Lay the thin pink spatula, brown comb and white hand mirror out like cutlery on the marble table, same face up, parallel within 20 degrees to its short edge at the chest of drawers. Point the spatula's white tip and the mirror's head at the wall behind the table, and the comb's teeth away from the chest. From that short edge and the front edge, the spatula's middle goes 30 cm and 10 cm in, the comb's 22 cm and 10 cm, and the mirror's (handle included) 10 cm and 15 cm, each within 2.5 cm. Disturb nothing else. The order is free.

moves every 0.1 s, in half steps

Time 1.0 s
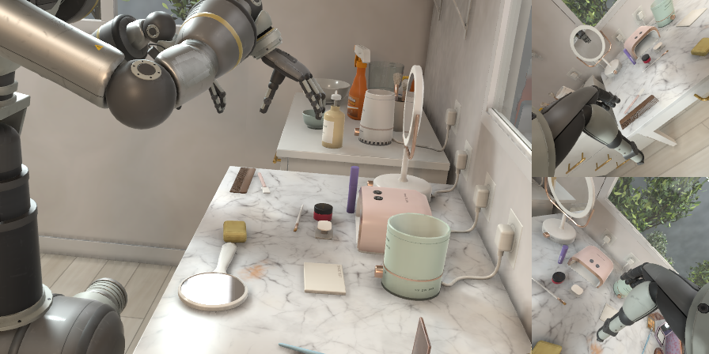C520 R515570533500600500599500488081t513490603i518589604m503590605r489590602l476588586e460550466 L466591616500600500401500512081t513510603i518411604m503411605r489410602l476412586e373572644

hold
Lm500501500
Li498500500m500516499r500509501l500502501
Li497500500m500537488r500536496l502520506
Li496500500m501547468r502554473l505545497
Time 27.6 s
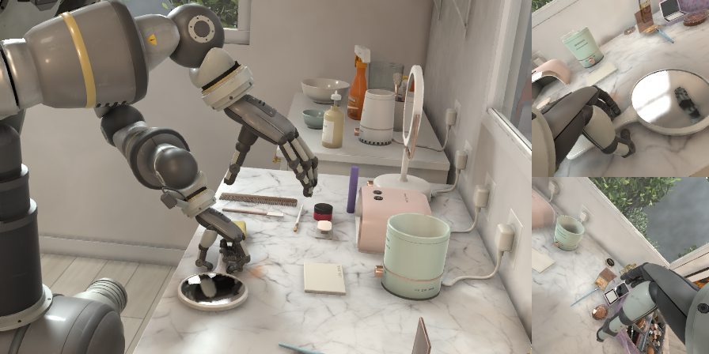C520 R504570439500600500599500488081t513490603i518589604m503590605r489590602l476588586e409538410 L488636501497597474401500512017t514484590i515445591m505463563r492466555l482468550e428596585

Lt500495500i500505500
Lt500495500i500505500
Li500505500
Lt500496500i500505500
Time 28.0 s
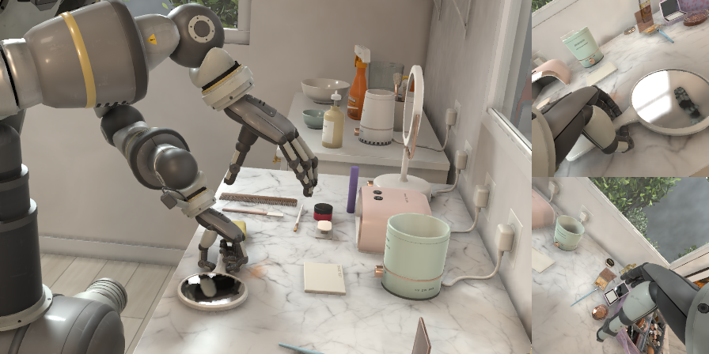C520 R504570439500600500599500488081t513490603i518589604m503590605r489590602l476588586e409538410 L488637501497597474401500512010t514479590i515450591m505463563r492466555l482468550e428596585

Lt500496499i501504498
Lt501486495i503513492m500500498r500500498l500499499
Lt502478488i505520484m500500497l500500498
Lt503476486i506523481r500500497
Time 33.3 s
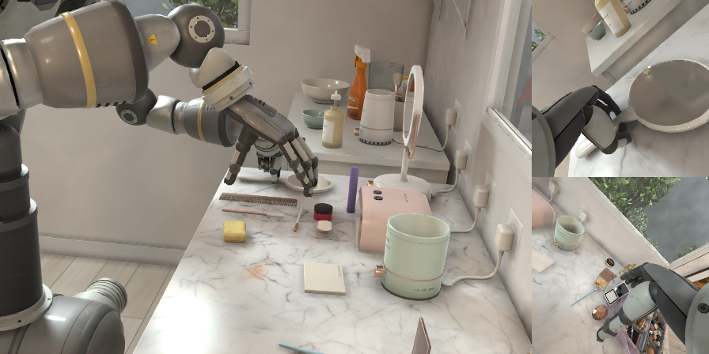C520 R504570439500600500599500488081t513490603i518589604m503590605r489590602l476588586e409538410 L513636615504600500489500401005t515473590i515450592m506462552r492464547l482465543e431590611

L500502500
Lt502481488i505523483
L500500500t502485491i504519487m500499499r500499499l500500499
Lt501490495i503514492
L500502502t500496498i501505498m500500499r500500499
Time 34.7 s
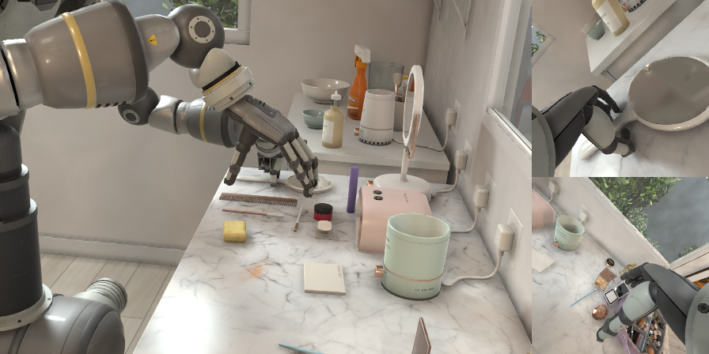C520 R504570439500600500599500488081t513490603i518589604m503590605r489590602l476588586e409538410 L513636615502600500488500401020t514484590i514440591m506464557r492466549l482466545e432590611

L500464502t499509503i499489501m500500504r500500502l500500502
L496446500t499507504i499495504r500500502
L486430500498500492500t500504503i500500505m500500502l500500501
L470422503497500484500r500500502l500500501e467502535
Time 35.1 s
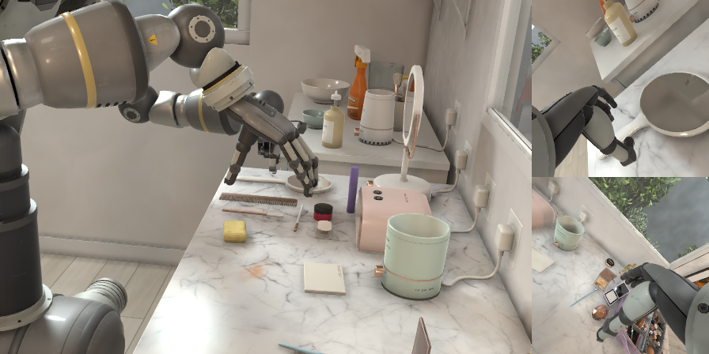C520 R504570439500600500599500488081t513490603i518589604m503590605r489590602l476588586e409538410 L513627615503600500489500401037t512494594i512426594m506464561r492466553l482466548e430589613

L448428508497500480500r500500502l500500501
L434438508497500478500l500500501
L432450508497500480500
L440462506497500482500r500500501l501501501
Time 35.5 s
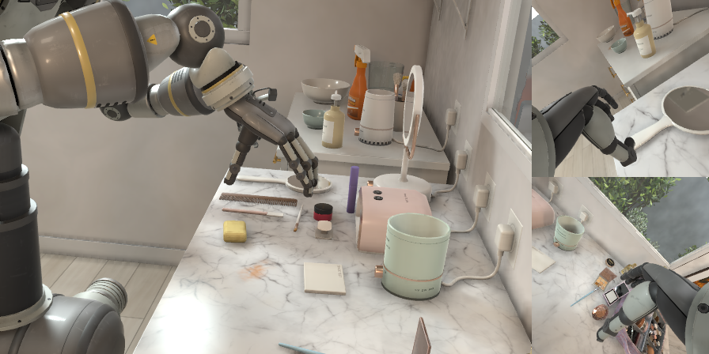C520 R504570439500600500599500488081t513490603i518589604m503590605r489590602l476588586e409538410 L501611617519598498488500401037t513495594i512427596m506464562r492466555l482466549e416591622

L458476505500500490500
L476486503500500496500
L490494500
hold
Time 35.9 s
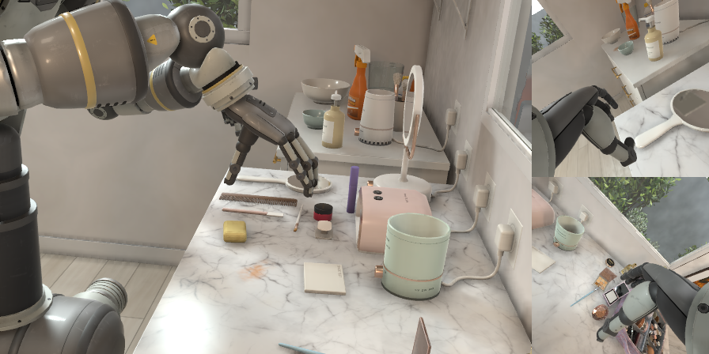C520 R504570439500600500599500488081t513490603i518589604m503590605r489590602l476588586e409538410 L493606618526597497488500401037t513495594i512427596m506464562r492467555l482467550e409591624

hold
hold
hold
hold
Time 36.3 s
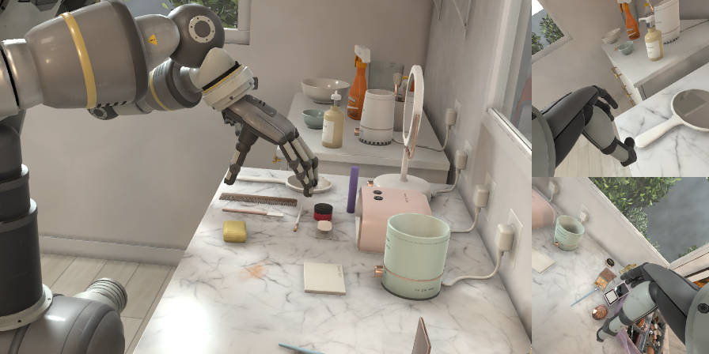C520 R504570439500600500599500488081t513490603i518589604m503590605r489590602l476588586e409538410 L493606618526597497488500401037t513495594i512427596m506464562r492467555l482467550e409591624

hold
hold
hold
hold
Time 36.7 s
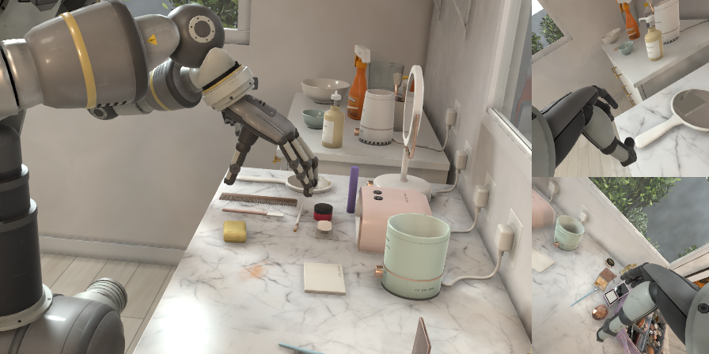C520 R504570439500600500599500488081t513490603i518589604m503590605r489590602l476588586e409538410 L493606618526597497488500401037t513495594i512427596m506464562r492467555l482467550e410591624

done
